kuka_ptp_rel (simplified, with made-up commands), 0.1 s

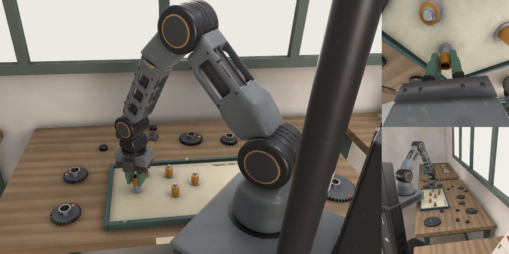R joints -3 36 118 0 25 74, 452 19 57, 1 0 -100, -95 -32 -1, 23. Torso joints 579. Base. Camera -138 577 710, 50 -70 -51, -81 -59 2

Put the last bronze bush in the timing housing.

PTP_REL {A1 -0.01, A2 1.57, A3 -0.42, A4 0.00, A5 -1.12, A6 0.01}
GRIP(0.0)
